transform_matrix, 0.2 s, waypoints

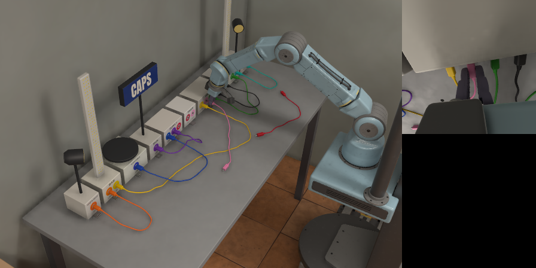R 711 69 50, 25 1 -97, 1 -100 -1, 11. Base. Camera -159 1543 1286, 41 -65 -64, -84 -54 1
matrix: 0.968 0.007 0.250 0.711 0.005 -1.000 0.007 0.069 0.250 -0.005 -0.968 0.050; gripper: 0.011
base: 0.000 0.000 0.000

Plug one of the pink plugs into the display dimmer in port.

matrix: 0.968 0.007 0.250 0.716 0.006 -1.000 0.006 0.069 0.250 -0.005 -0.968 0.049; gripper: 0.000
